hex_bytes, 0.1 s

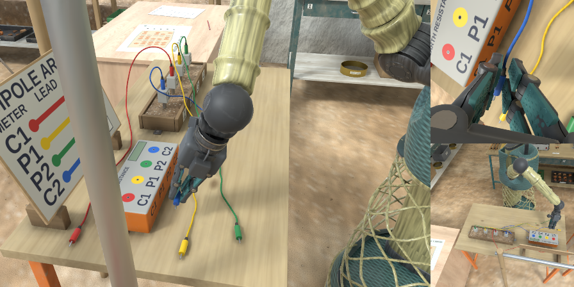R -71 521 597, -41 90 14, 91 41 3, 12. Camera 606, 0 56 83, 100 0 0

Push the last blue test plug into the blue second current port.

8C67DA7E68DC9226B1FFF
